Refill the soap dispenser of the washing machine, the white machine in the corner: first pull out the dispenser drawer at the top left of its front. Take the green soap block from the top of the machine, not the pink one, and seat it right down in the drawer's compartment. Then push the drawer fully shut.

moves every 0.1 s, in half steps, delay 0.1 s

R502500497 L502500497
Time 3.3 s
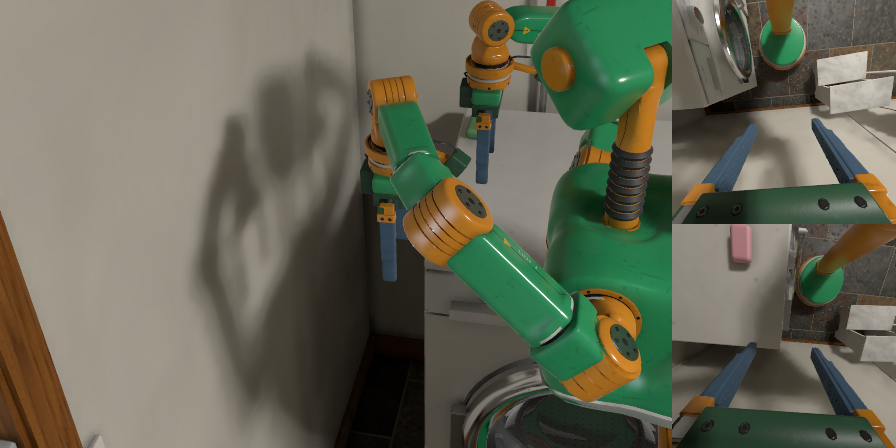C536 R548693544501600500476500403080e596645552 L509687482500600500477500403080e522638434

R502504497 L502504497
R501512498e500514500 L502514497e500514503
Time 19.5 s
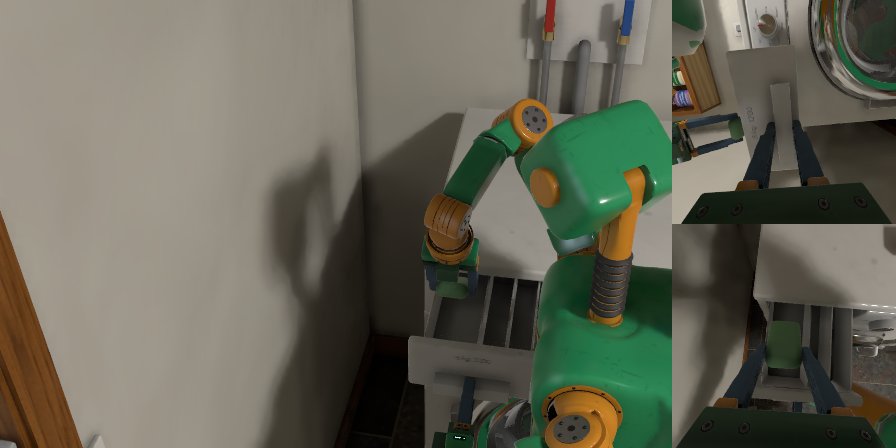C536 R535739526510590542597501476051e561673539 L537769497522502598498600498024e511732405

hold
hold
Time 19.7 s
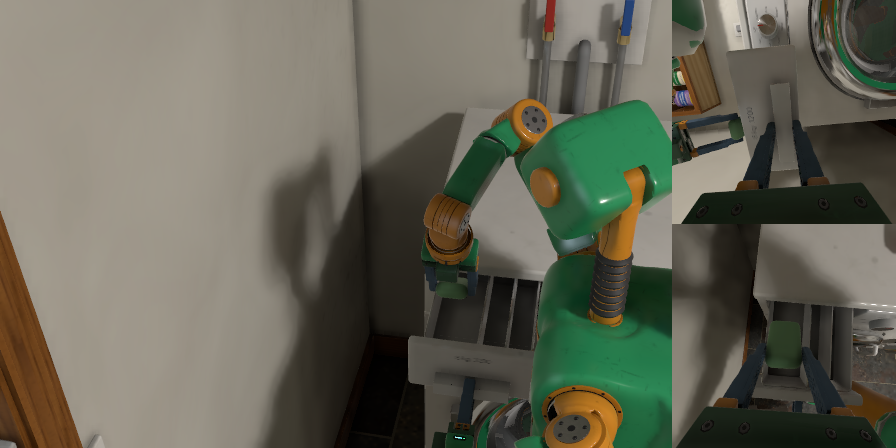C536 R535739526510590542597501476051e561673540 L537769497522502598499600498024e511731405

hold
R503498500
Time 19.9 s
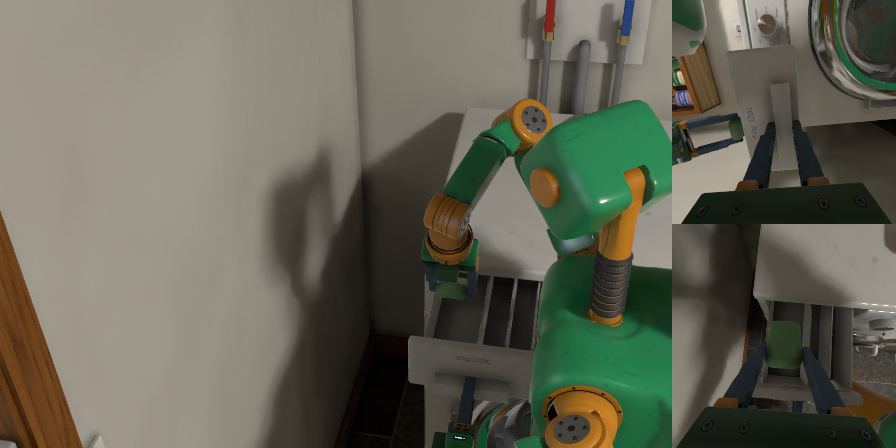C536 R534739526510590542597501476051e561673540 L537769497522502598499600498024e511732405

R502500501
hold
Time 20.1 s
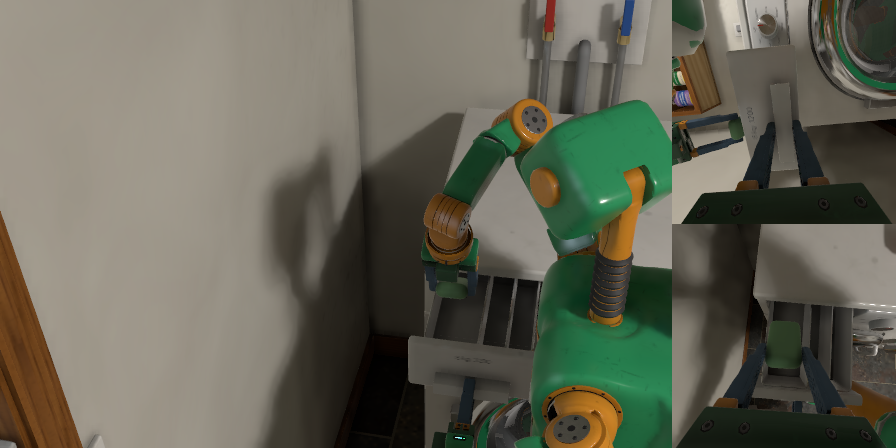C536 R534739526510590542597501476051e561673540 L537769497522502598499600498024e511732405

hold
R501498498
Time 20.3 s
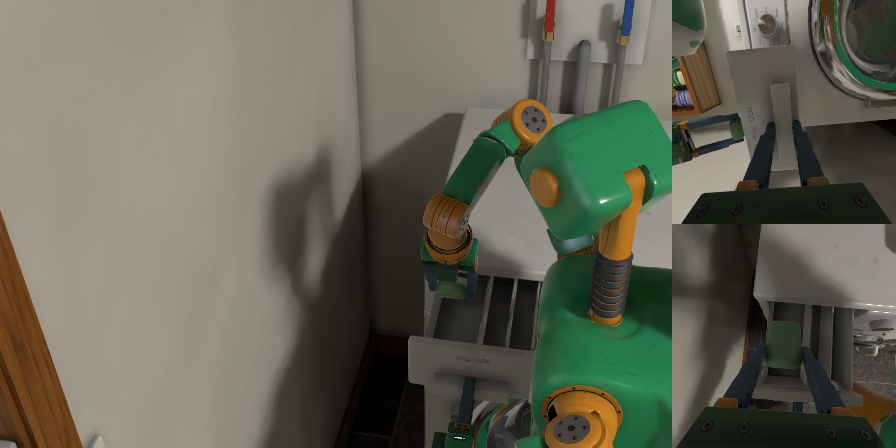C536 R534740527510590541597500476051e561673540 L537769497522502598499600498024e511731405

hold
R506502499500500500507
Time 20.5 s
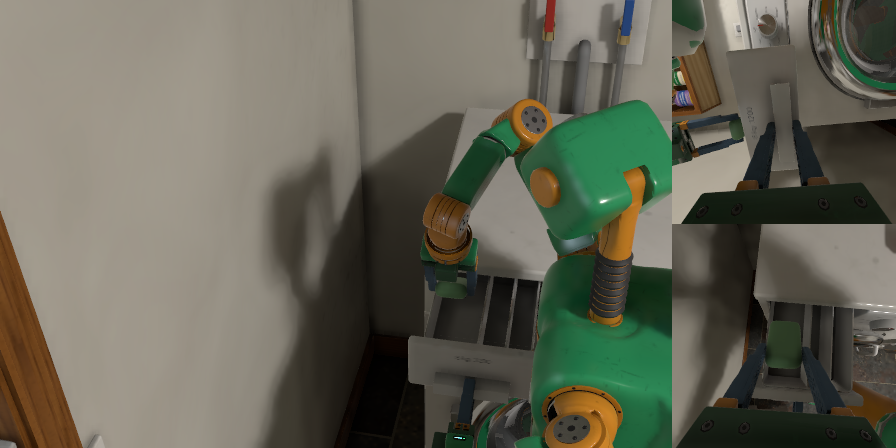C536 R534739527510590542597500476051e561673540 L537769497522502598499600498024e511732405

R510508503
R512514504500502500500
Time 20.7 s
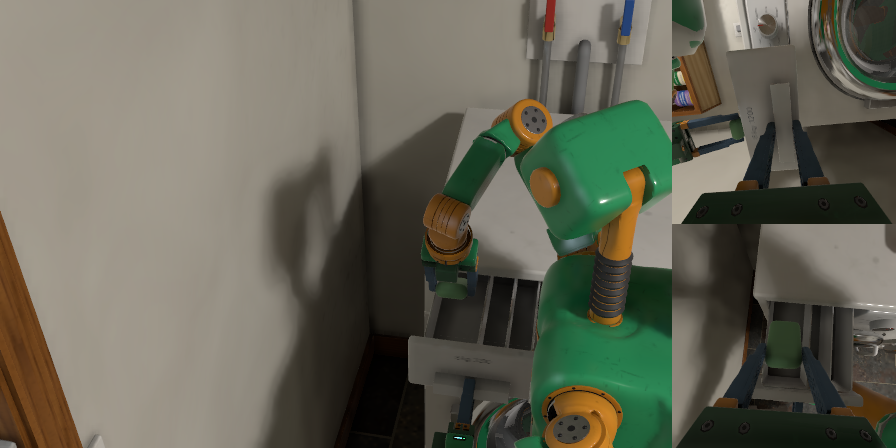C536 R535740527510591541597500476051e561673540 L537769497522502598499600498024e511732405

R515518506
R515524503
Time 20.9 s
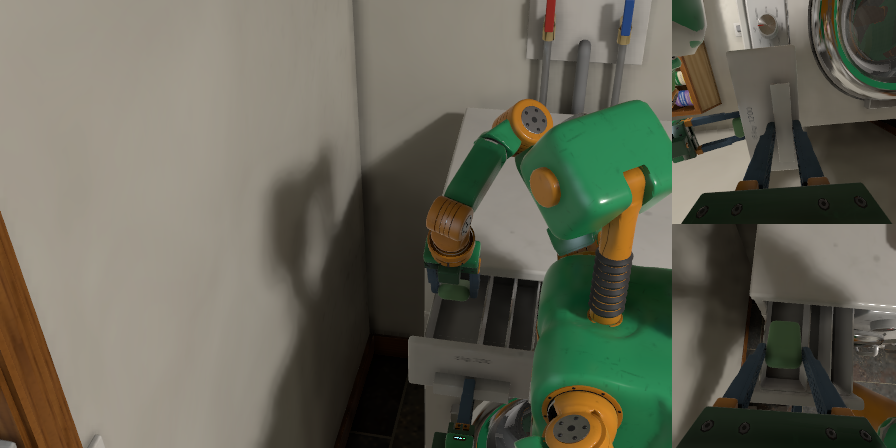C536 R536741527510591541597500476052e561674541 L537769497522502598499600498024e511732405

R508534499
R504540498
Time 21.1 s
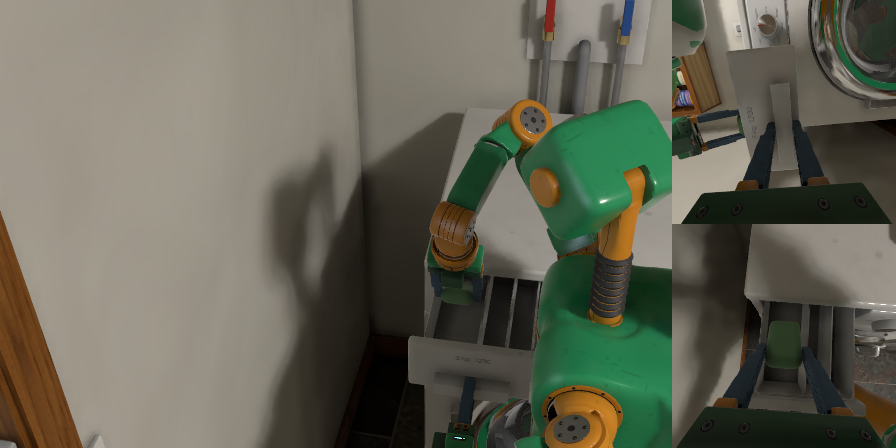C536 R537745528510590541597500476052e561675542 L537769497522502598499600498024e511732405

R501542498
R501546498
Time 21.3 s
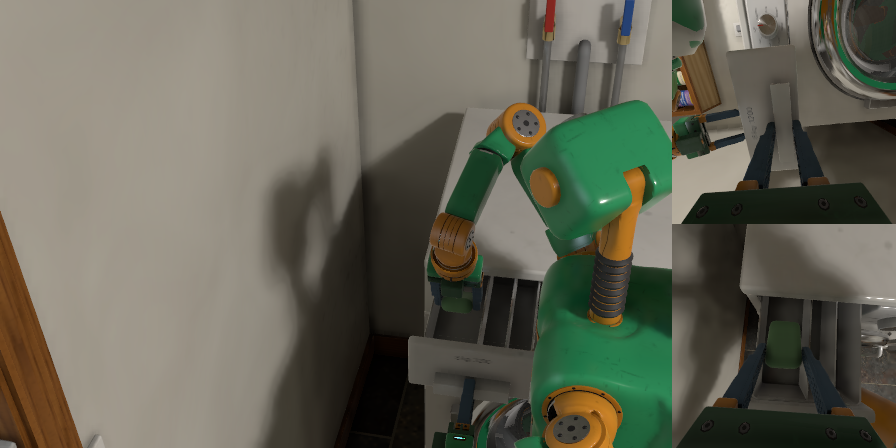C536 R537749528510590542597500475052e559676541 L537769497522502598498600498024e511732405

R502552497
R504550498
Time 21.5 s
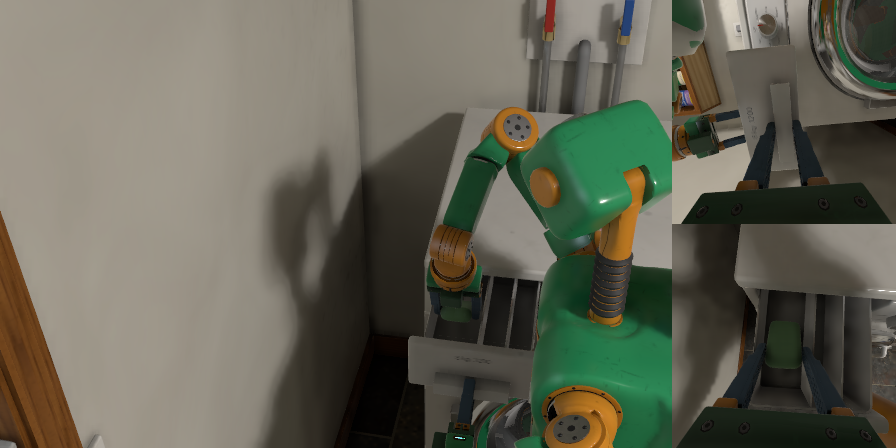C536 R537755528511590542597500475052e557677541 L537769497522502598498600498024e511732405

R504540498
R502532497
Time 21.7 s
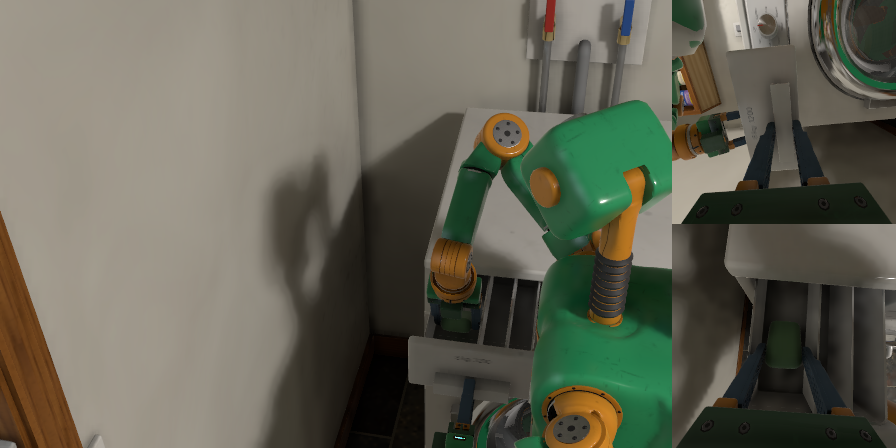C536 R537760528510590542597500476052e553679541 L537769497522502598498600498024e511731405

R503526500
R503526500
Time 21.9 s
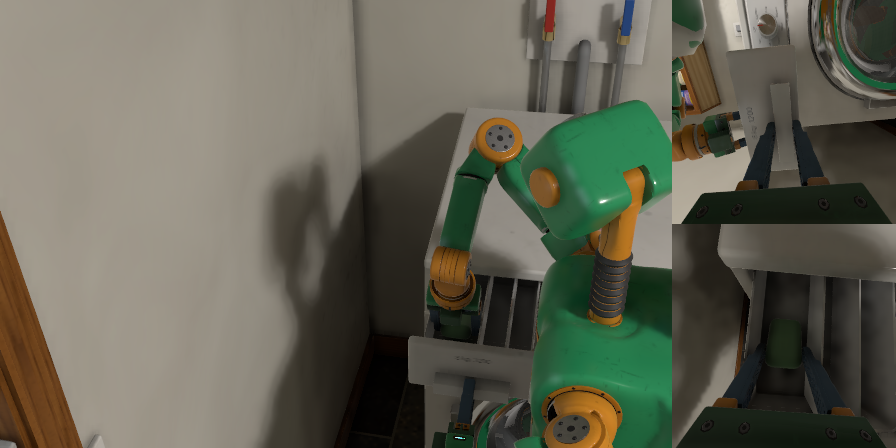C536 R537763528511590542597500476052e551681540 L537769497522502598498600498024e511731405

R503526500
R503524500499502502500
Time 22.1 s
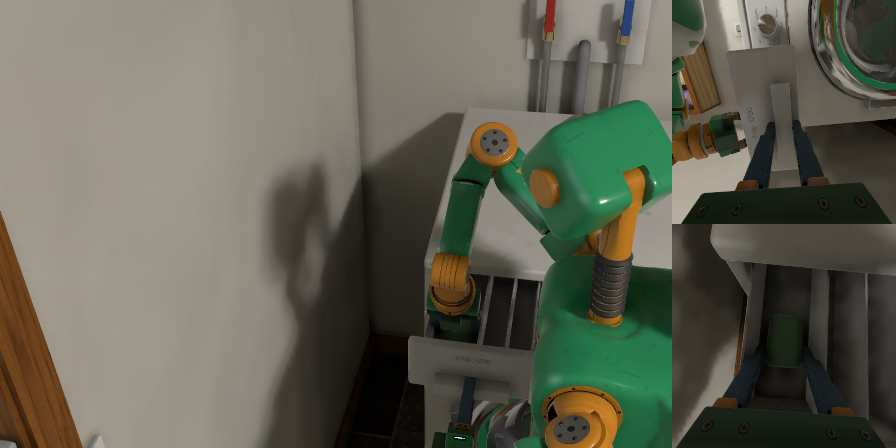C536 R537766528511590542597500476052e550683541 L537769497522502598498600498024e511731405

R503522500500502500500
R501514498
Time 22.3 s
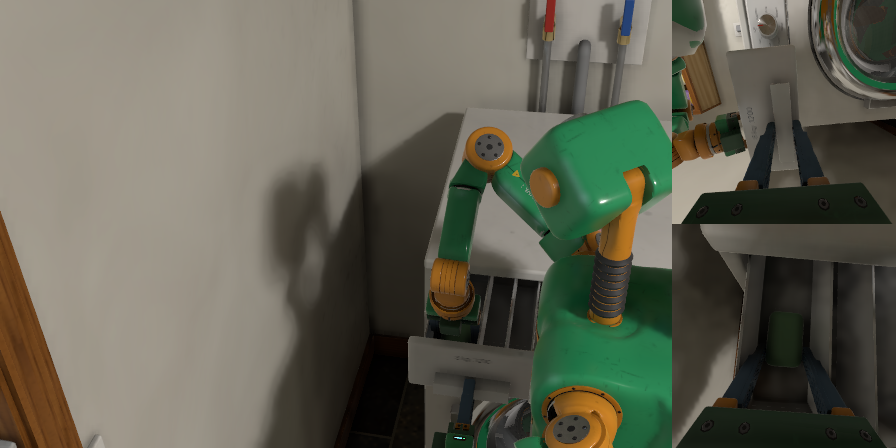C536 R537769528511590542597500475052e548685541 L537769497522502598498600498024e511731405

R503508500
R503506500
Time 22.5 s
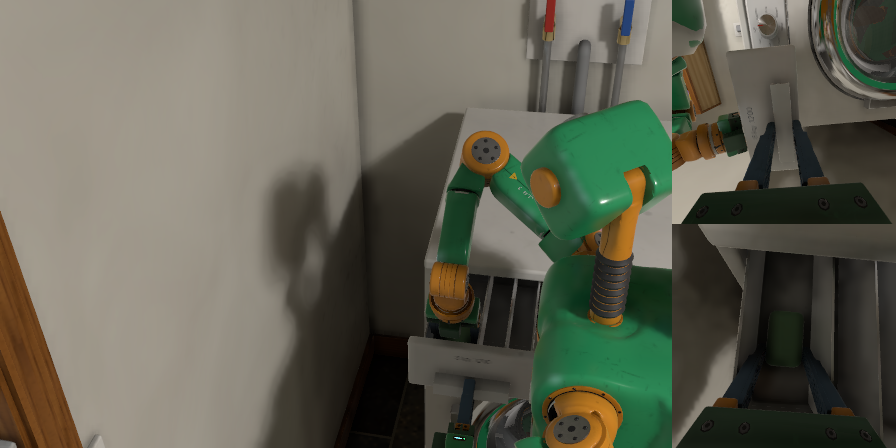C536 R537769528511590543597499475052e547687541 L537769496522502598498600498024e511731405

hold
R503506500
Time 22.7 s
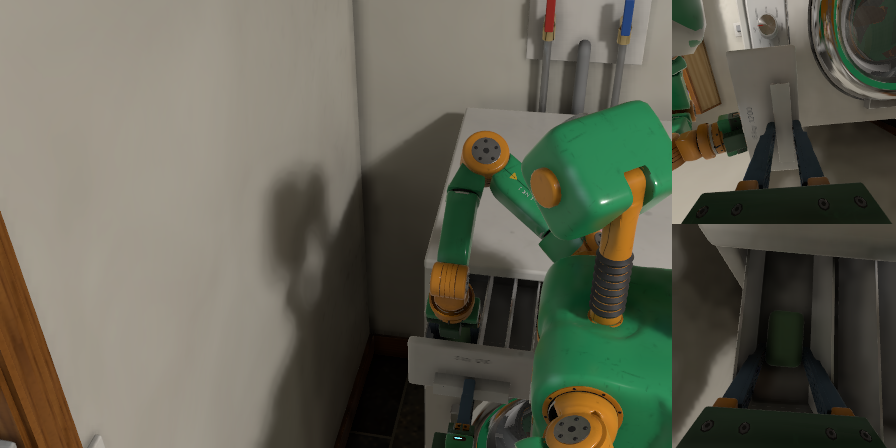C536 R537769528511590543597500475052e547687542 L537769496522502598498600498024e511731405

R503504500497500500510e502516514
R503502500497500500503
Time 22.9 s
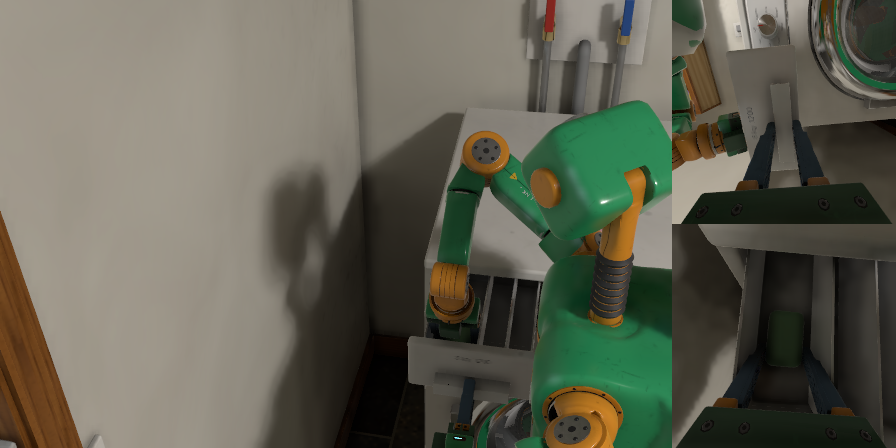C536 R537769528511590542597500475053e547687542 L537769496522502598498600498024e511731405

R504494501
R504486501
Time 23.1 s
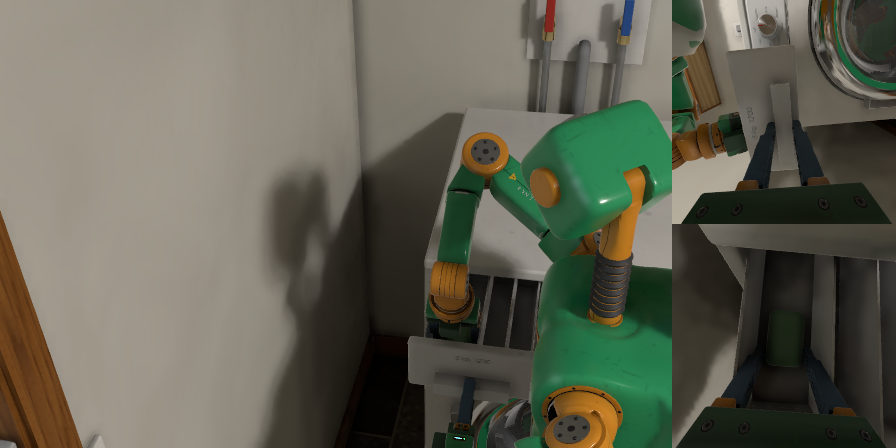C536 R537769528511590542597499476053e547689543 L537769497522502598499600498024e511731405

R503470500
R504452498
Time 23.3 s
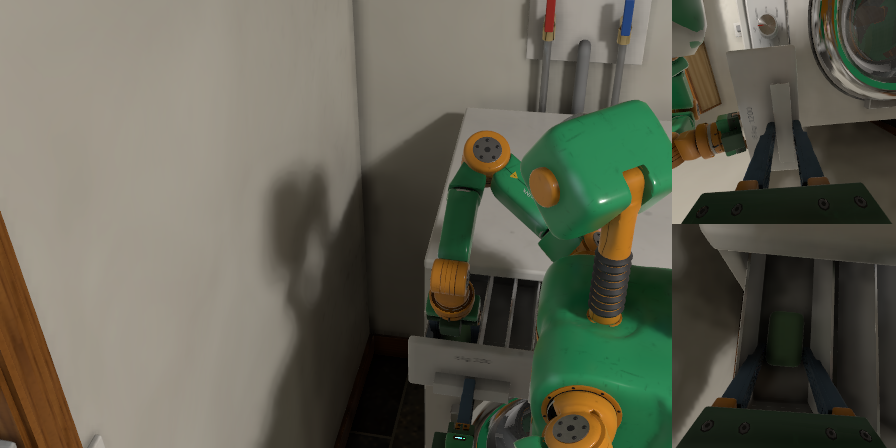C536 R537768528511590541597499476053e548688543 L537769497522502598499600498024e511732405

R504436498
R504430498500500500500
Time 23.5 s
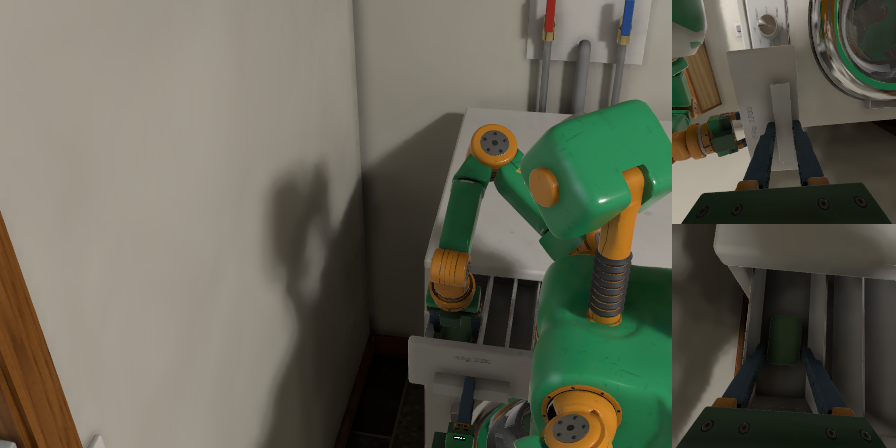C536 R537764528511590541597500476053e550686544 L537769497522502598499600498024e511732405

R504432498
R503438500
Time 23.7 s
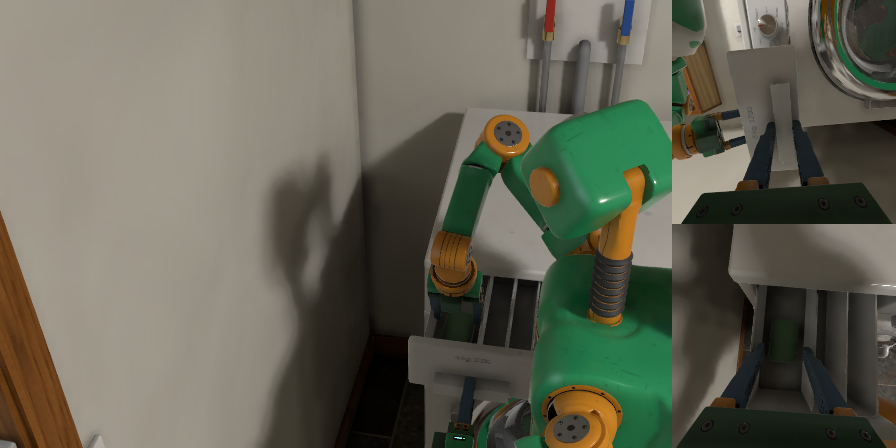C536 R537755528511591541597500476055e554682544 L537769497522502598499600499024e511732405

R502450501
R503466500
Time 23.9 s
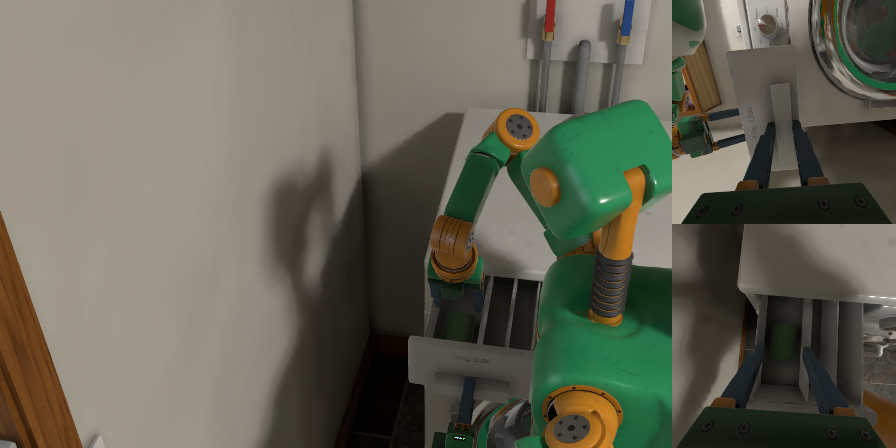C536 R537749528511591541597500476055e557680544 L537769497522502598499600499024e511732405

R503482500
R501492498
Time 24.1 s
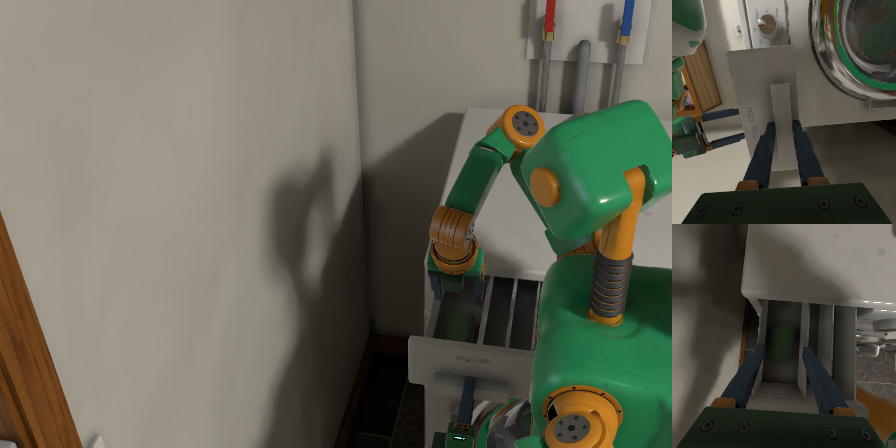C536 R537746528511591541597500475055e559678544 L537769497522502598499600499024e511732405

hold
hold
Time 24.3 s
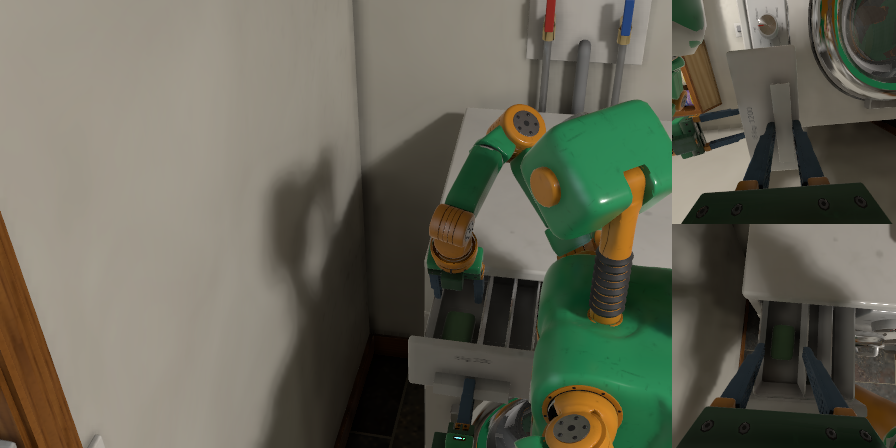C536 R537745528511590541597499475055e559678544 L537769497522502598499600499024e511732405

hold
R503494502500500500503 L505498503
